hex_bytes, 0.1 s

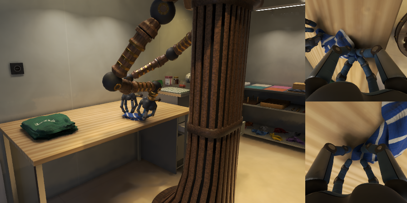R -200 492 1785, 0 100 0, -84 0 -55, 48, tips 0 -34 179, 34 0 179, 0 33 179, -33 0 179. L -72 484 1594, -34 88 33, 94 33 7, 7, tips 0 15 174, 15 1 173, 0 -12 173, -15 0 173. Base. Camera 1319, 0 22 98, 100 0 0

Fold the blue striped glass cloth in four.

800800800800800800C19800800800800800800800800800800800800800800800800800800FFF800800800800800800800800800800800800800800800
